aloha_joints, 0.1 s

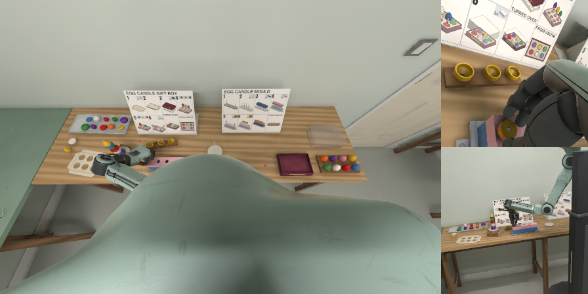R joints -52 20 83 -38 -106 90, 494 329 909, 0 0 -100, 68 -73 0, 24, tips 13 33 148, 31 77 150, 7 75 149, -14 51 68. Torso joints 755. Base. Camera 90 -14 1714, 43 -10 -90, -23 -97 0
[-0.910, 0.344, 1.451, -0.664, -1.844, 1.565, 0.20, 0.013, 0.033, 0.148, 0.031, 0.077, 0.150, 0.007, 0.075, 0.149, -0.014, 0.051, 0.068, 0.755, 0.000, 0.000, 0.000]

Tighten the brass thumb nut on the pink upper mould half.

[-0.909, 0.349, 1.478, -0.670, -1.872, 1.543, 0.28, 0.017, 0.028, 0.149, 0.030, 0.083, 0.150, 0.007, 0.082, 0.150, -0.013, 0.049, 0.075, 0.755, 0.000, 0.000, 0.000]
